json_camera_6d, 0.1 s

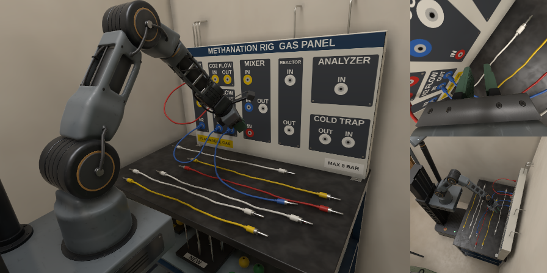R 130 -43 951, 61 51 61, 22 63 -75, 22. Base. Camera 485, -10 -93 -35
{"arm": {"position": [0.130, -0.043, 0.951], "rotation": [0.762, -0.586, -0.274, 0.215, 0.629, -0.747], "gripper": 0.022}, "base": [0.000, 0.000, 0.000]}

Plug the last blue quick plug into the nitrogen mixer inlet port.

{"arm": {"position": [0.130, -0.026, 0.933], "rotation": [0.716, -0.602, -0.353, 0.094, 0.585, -0.806], "gripper": 0.023}, "base": [0.000, 0.000, 0.000]}
